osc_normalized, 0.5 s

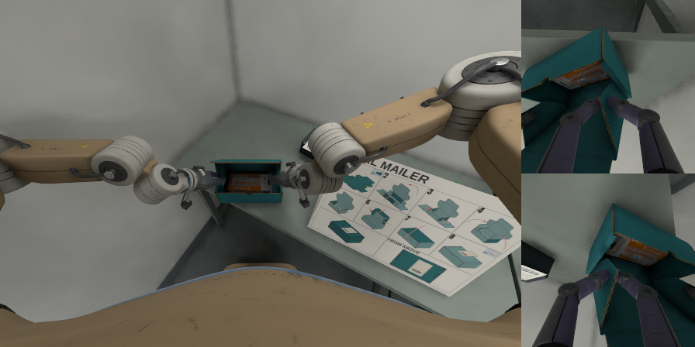R 413 -63 124, 56 24 -80, -39 92 0, 0, tips 0 -6 145, 0 9 147. L 413 141 123, 59 -28 -75, 42 91 -1, 0, tips 0 7 145, 0 -8 147. Base. Head 0 55. Camera 88 0 605, 57 0 -82, 0 -100 0

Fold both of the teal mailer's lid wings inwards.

[-0.036, -0.010, -0.128, 0.079, -0.175, 0.091, 1.00, 0.000, -0.009, 0.008, 0.000, 0.000, 0.000, -0.028, 0.014, -0.127, -0.046, -0.098, -0.085, 1.00, 0.000, 0.000, 0.000, 0.000, 0.000, 0.000, 0.000, 0.000, 0.000, 0.000, 0.000]
